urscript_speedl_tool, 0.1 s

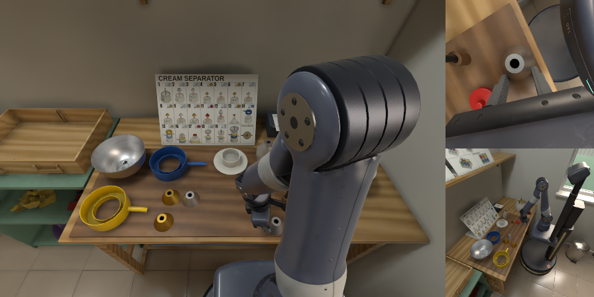R 145 651 269, 32 95 -6, -18 -1 -98, 44. Base. Head 0 48. Camera 680, 0 74 67, 100 0 0

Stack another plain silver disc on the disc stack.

speedl(in_tool([0.160, -0.010, 0.054, 0.09, -0.01, -0.31]), a=5)
rq_move(153)
set_base([0.000, 0.000, 0.00])
set_head([0.00, 0.00])
